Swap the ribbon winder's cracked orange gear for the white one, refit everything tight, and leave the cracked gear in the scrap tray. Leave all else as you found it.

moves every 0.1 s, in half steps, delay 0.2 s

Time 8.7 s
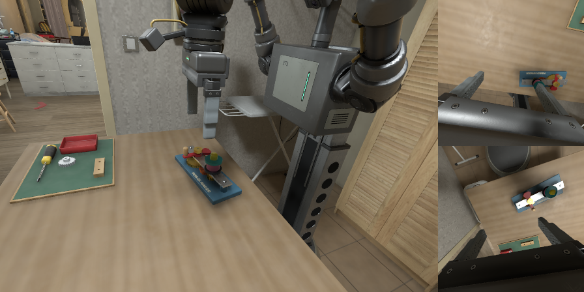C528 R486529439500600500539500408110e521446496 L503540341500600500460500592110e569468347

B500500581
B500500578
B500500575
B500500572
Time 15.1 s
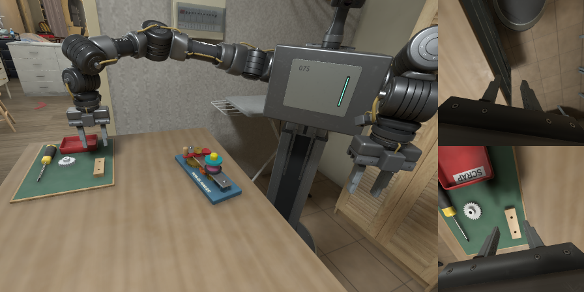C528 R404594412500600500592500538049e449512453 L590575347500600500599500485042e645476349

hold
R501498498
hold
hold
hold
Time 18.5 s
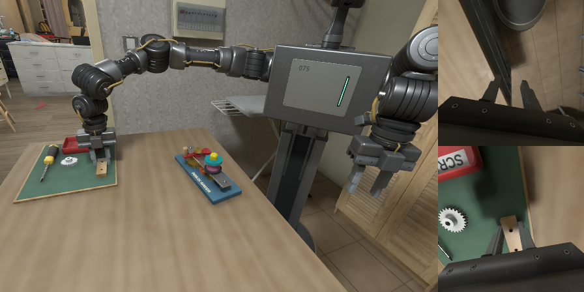C528 R410613412499600500592501539030e447521456 L590575347500600500599500485042e645476349

R578500501
R576500503
R576500503
R576500503
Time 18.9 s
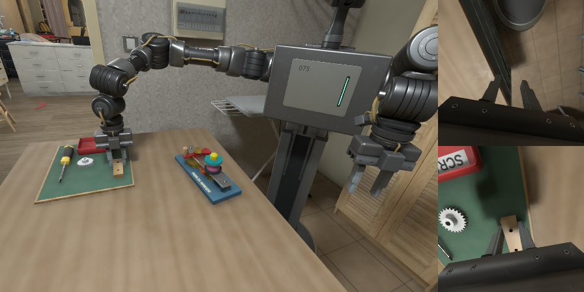C528 R424613412499600500592501539030e445521465 L590575347500600500599500485042e645476349

R576500503
R571500504
R562500502
R546500501
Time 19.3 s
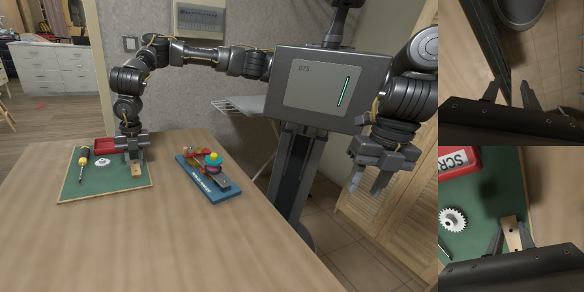C528 R438613413499600500592501539030e444521469 L590575347500600500599500485042e645476349

R533500502500500497520
R519500501
hold
hold
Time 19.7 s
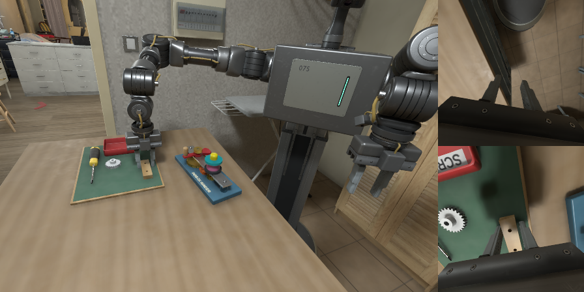C528 R445613413500600500592500539050e444521470 L590575347500600500599500485042e645476349

hold
hold
hold
R500478500
R494456498
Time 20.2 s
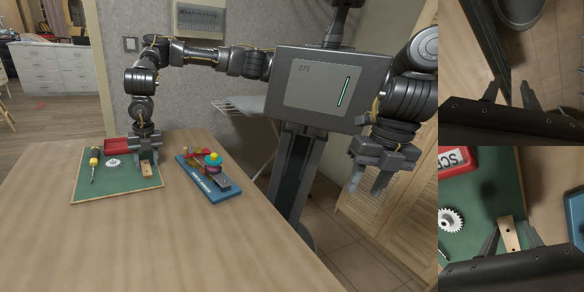C528 R445613413500600500592500539050e444521470 L590575347500600500599500485042e645476349

R471436496e504458501
R443432497500500500494e506452499
R413446495
R394470493500500500491
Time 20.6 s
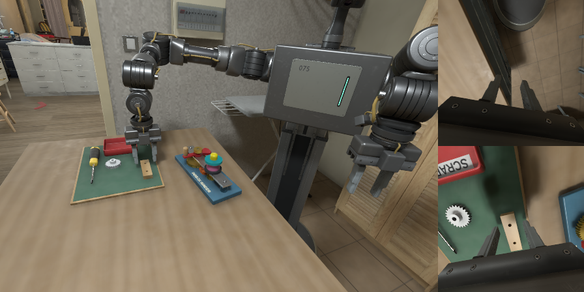C528 R442604413500600500592500539050e445515470 L590575347500600500599500485042e645476349

R380484493
R381486491
R390486493
R401488494500498503500
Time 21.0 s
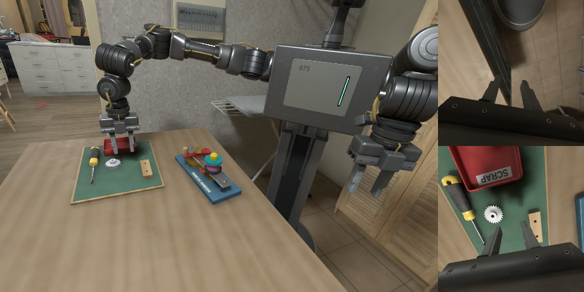C528 R421597412501600500592499539040e446513463 L590575347500600500599500485042e645476349

R426490494
R452494495
R474498499
R488498499
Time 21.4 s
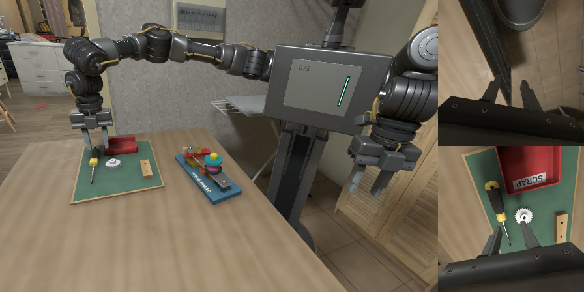C528 R404595410501600500592499540040e450515449 L590575347500600500599500485042e645476349

R494500501
hold
hold
hold
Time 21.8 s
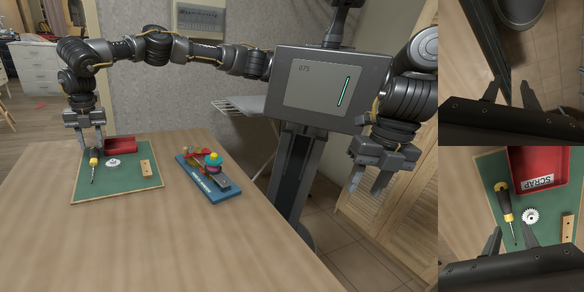C528 R402595410500600500592500540040e450515447 L590575347500600500599500485042e645476349

R498520499
R496542499
R494560498
R492564497
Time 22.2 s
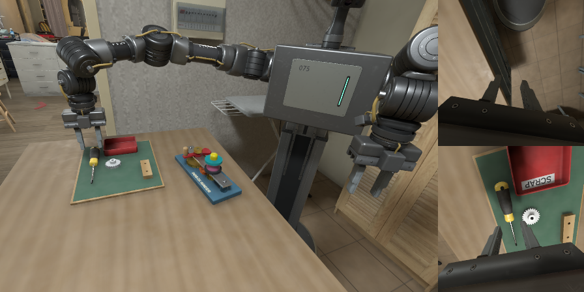C528 R402597410500600500592500540040e451518446 L590575347500600500599500485042e645476349

R496554499500502500500e503530492
R500540500
R500528500
R500524500
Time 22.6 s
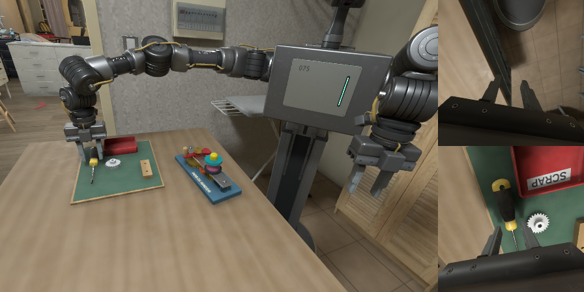C528 R400609410500600500592500539040e451524444 L590575347500600500599500485042e645476349

hold
R500506500 L500500500
hold
R502498501500500500460
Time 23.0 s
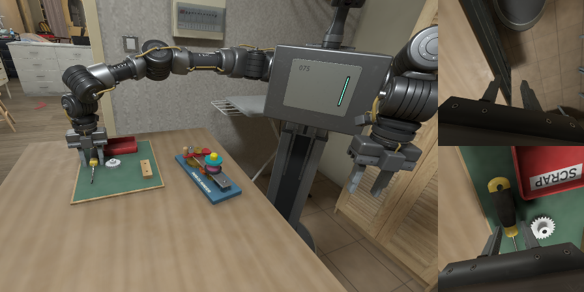C528 R400613410500600500592500539040e451527443 L590575347500600500599500485042e645476349

hold
hold
hold
hold
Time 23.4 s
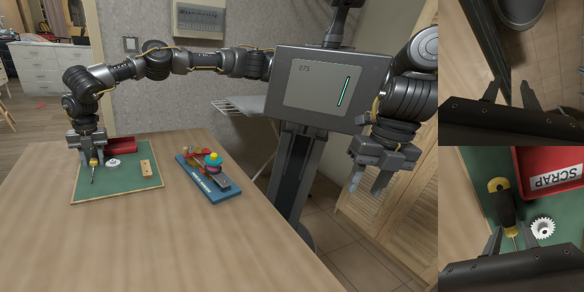C528 R401613410500600500592500539027e451526444 L590575347500600500599500485042e645476349

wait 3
R501478498500498500500
R507454497498494499500
R527430493489474495500
R554422487481450489500
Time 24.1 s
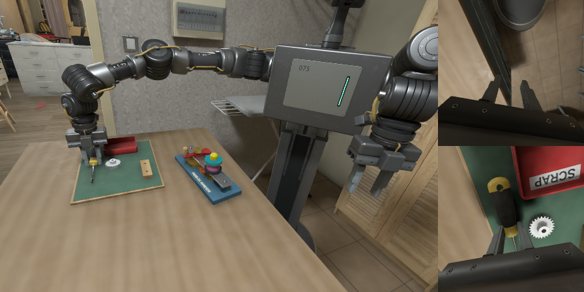C528 R401609409500600500591500541026e451524444 L590575347500600500599500485042e645476349

R576432480470430486500
R588450477463418486500
R596462472458412490500
R599464472453412494500
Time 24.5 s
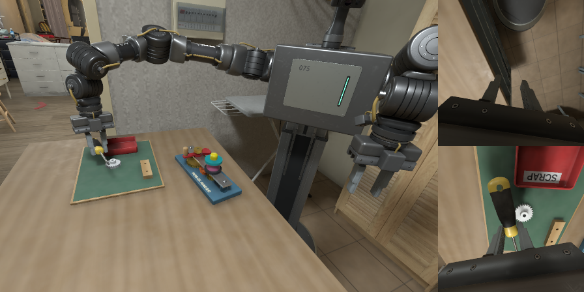C528 R413596406511598485567504574026e446514462 L590575347500600500599500485042e645476349

R597464474450414498500
R596462475446416501500
R595462474442418505500
R593460473439422510500
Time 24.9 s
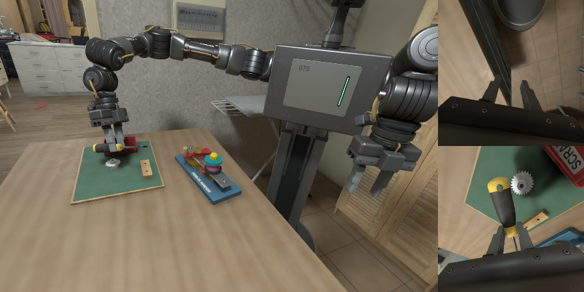C528 R432589401527590465517531594026e444515479 L590575347500600500599500485042e645476349

R596462472435424515500
R596460475432428520500
R596460475429432523500
R596458475425436525500
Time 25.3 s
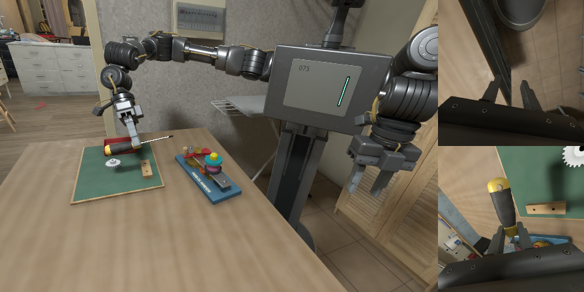C528 R450582396541575448469565569026e445520491 L590575347500600500599500485042e645476349

R593458476423442529500
R592458477422448530500
R593458476418452535500
R592458477417458537500
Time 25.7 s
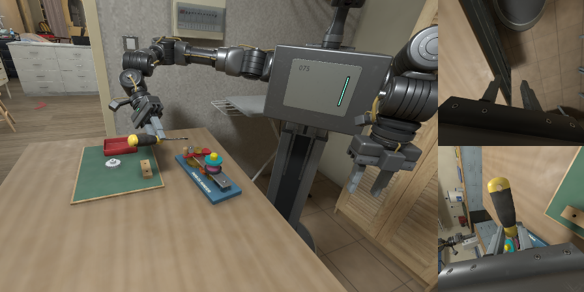C528 R468574391553554434437577513026e446525500 L590575347500600500599500485042e645476349

R592458477415464540500
R591458479415470540500
R588458479415476543500e494508484
R584462482419480541500e491506471
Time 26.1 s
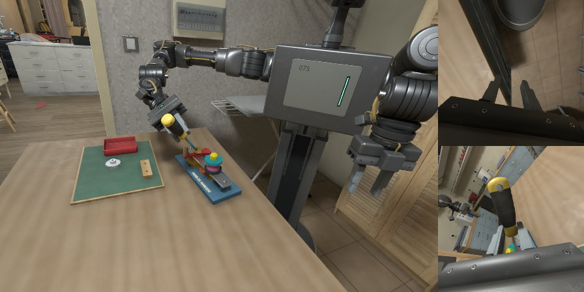C528 R486566387560529425423548458026e446528502 L590575347500600500599500485042e645476349

R566468486435488532500e495506469
R547478489452494522500e494508474
R523486495474498513500
R511496498488498506500
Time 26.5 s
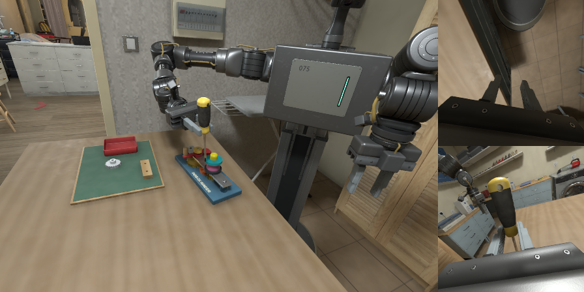C528 R499559384562509422422506438026e445529497 L590575347500600500599500485042e645476349

hold
hold
hold
R502498501
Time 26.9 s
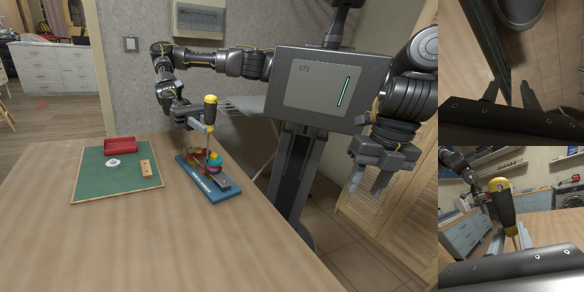C528 R501559384563506422422501437026e445529496 L590575347500600500599500485042e645476349

R502498501 B500500495
B500500485
B500500472
L496500502500502500500 B500500460
R497500505 B500500450
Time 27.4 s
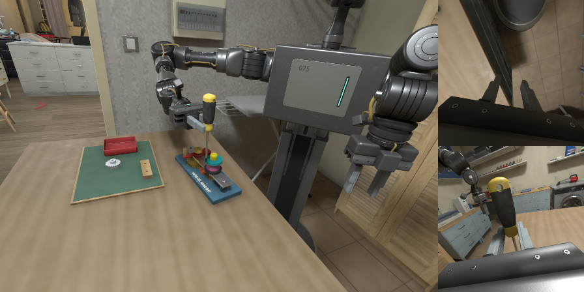C528 R498559388560506420420501440026e446529502 L585575348500600500598500481042e640476347

B500500441
L499498502 B500500434
B500500427
R499500502 B500500423
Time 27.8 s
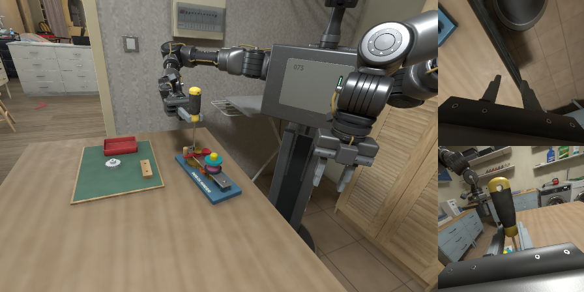C528 R486559407546506411411501454026e454529528 L565575353500600500593500465042e620476343

B500500419
B500500417
R502498501 B500500417
B500500420
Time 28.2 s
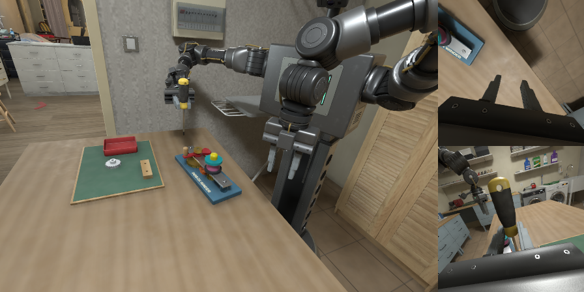C528 R474559436524506403403501476026e471529561 L539575365500600500583500444042e590476343

B500500425
B500500430
B500500435
B500500444
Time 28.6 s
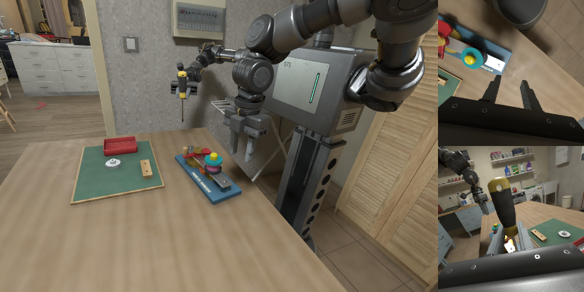C528 R470559466502506400400501498026e495529589 L518575382500600500568500427042e562476350

B500500452
B500500463
R501500496 L502500497 B500500475
B500500487
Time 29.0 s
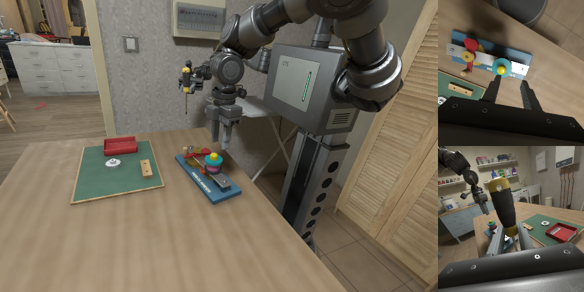C528 R471559486488506401401501512026e513529603 L506575396500600500557500418042e546476357

R500498493
L502500497
L501500498
hold
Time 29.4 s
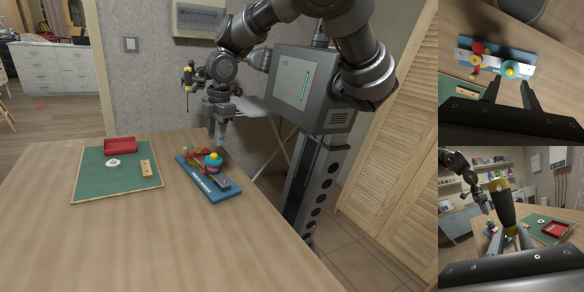C528 R471559488486506401401501514026e516529605 L505575398500600500555500417042e543476358

hold
hold
hold
hold
L502518501
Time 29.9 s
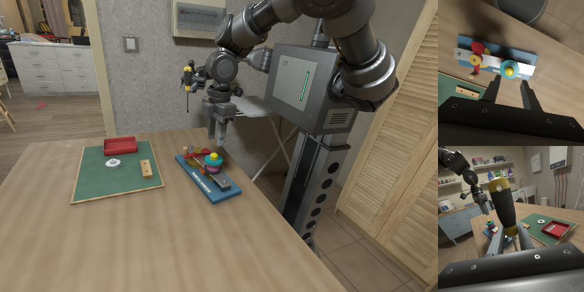C528 R471559488486506401401501514026e516529605 L505575398500600500555500417042e543476358

L499540504
L500560507
L498562506500502500500
L499552504
L500536500
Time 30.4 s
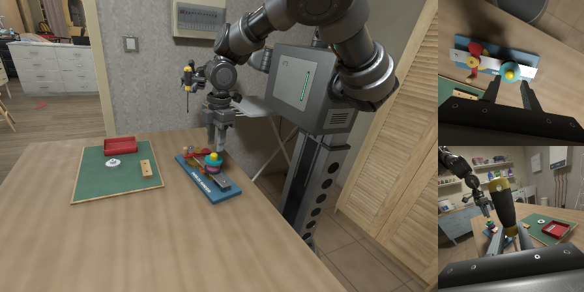C528 R471559488486506401401501514026e516529605 L505583399500600500555500417042e539482358

L500518500
hold
hold
L500500500500500500460
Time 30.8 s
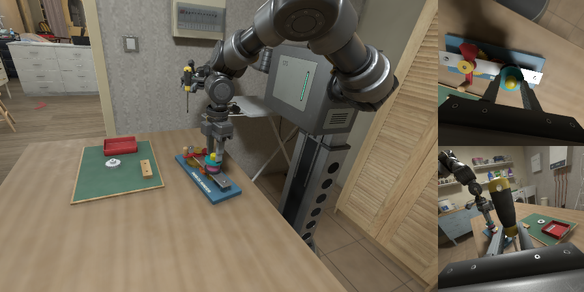C528 R471559488486506401401501514026e516529605 L504590399500600500555500416042e536486358

L501500498500500500460
L501500498500500500460
L503498500500500500460
hold
hold
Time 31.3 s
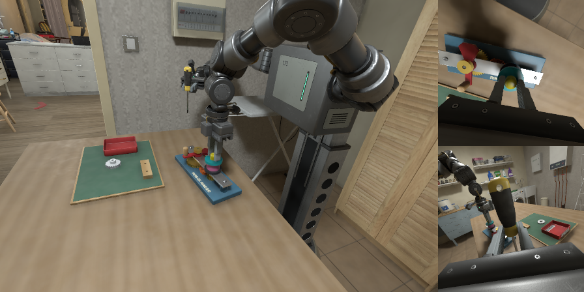C528 R471559488486506401401501514026e516529605 L504590399500600500555500416023e536486358

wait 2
L500488500
L500476500
L500466500
L501464498e516472502
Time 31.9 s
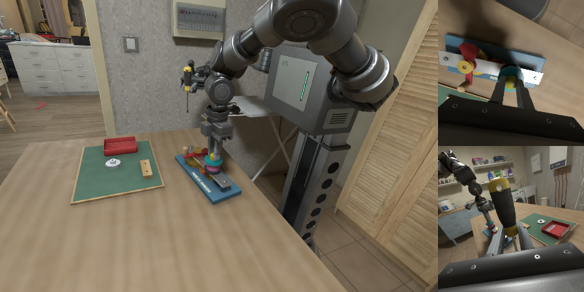C528 R471559488486506401401501514026e516529605 L504589399501600500554500416023e537485358

L504468491e520474497
L502472477e524476487
L503502448e522504462
L507538421e518544434
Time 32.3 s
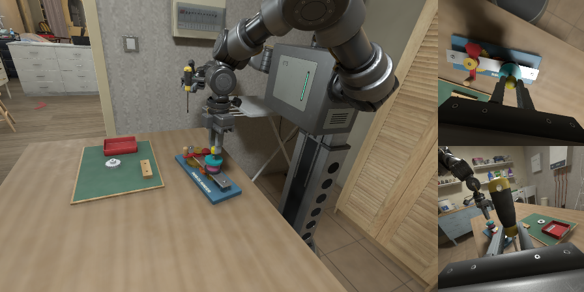C528 R471559488486506401401501514026e516529605 L505582397500600500555500416023e541480357

L510564404e517568421
L510572399e523580416
L509572401e526576425
L511570402e532584424
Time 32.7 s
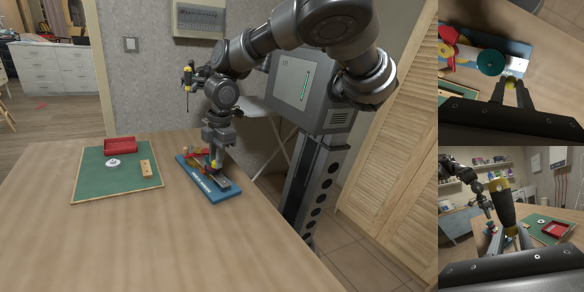C528 R471559487486506401401501514026e516529605 L506591381501600500554500416023e544490344

L510568404
L508566410e534568446
L505562430e525562461
L504554456e516550474
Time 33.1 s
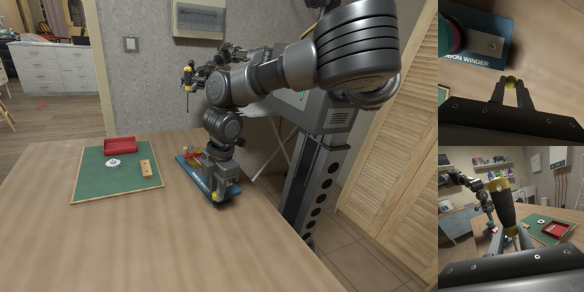C528 R471559488486506401401501514026e516529605 L508605362501600500554500416023e551505331

L501540481e501534491
L499524494
L500512500
hold
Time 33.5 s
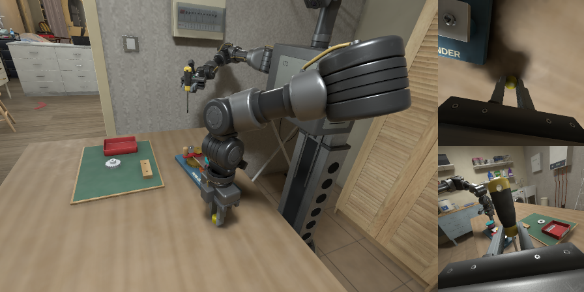C528 R471559488486506401401501514026e516529605 L508614356501600500554500416023e552513328

L500500500
hold
hold
L500500500500500500519
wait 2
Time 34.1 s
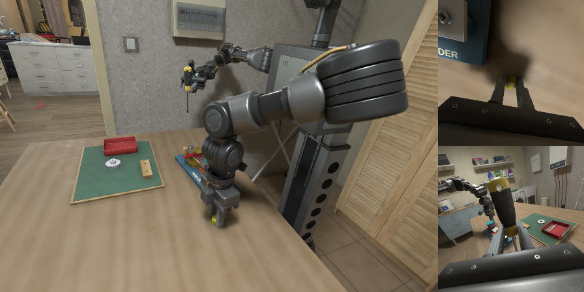C528 R471559488486506401401501514026e516529605 L508614356500600500554500416023e552513328

hold
hold
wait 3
L502478501
L500452503
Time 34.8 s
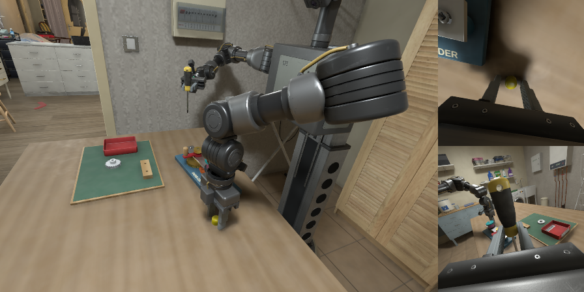C528 R471559488486506401401501514026e516529605 L508614356500600500554500416042e552513328

L499422512500502500500
L499410526500508500515
L495414555500520500500
L494428584500530500528e471444544
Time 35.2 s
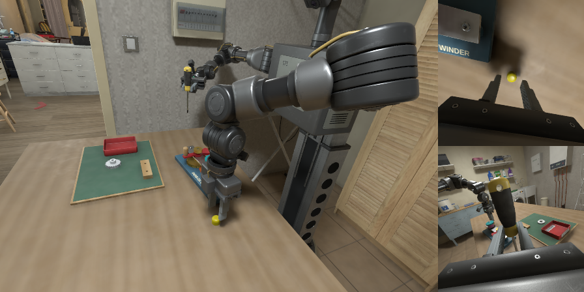C528 R471559488486506401401501514026e516529605 L508602358500600500553500415042e554506328

L492442605500536500500
L489448612500538500510
L489450612501540498500
L491454609501538498500
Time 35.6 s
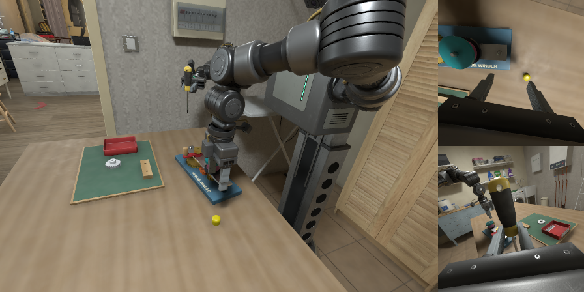C528 R471559488486506401401501514026e516529605 L506589377500600500533500405076e547496338

L492474597500534500500
L494502581500528500500e459492557
L496536551500518500500e466514537
L499558522503508500500
